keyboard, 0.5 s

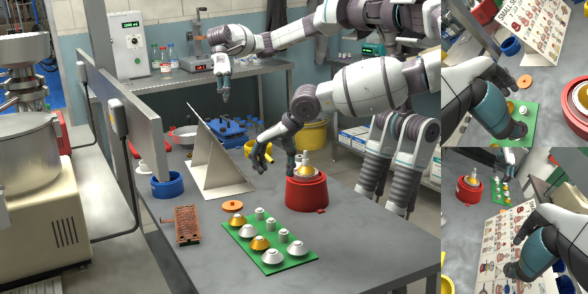R -14 414 1770, 0 100 0, -11 0 -99, 26, tips 22 26 153, 22 90 155, 9 54 92. L 120 538 1271, 0 100 1, 85 0 -53, 68, tips 21 -14 153, 34 -102 155, 9 -102 154. Base. Camera 716, -3 34 94, 100 9 0

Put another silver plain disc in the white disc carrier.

L> a76 f41 s73 q7
